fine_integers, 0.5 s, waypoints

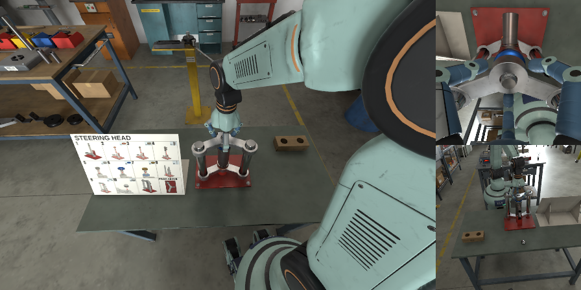R 389 84 277, 0 1 -100, -66 -75 -1, 65, tips 0 -40 142, 35 20 142, -35 20 142. Base. Camera 45 192 734, 57 -14 -81, -24 -97 0
38890,8376,27688,-29254,11065,28,6467,0,-4025,14185,3467,2015,14207,-3514,2046,14212,0,0,0

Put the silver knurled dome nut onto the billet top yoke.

43537,7384,32901,-30757,5575,24,4942,0,-3425,13585,2720,1575,13275,-2798,1602,13282,85,95,-2
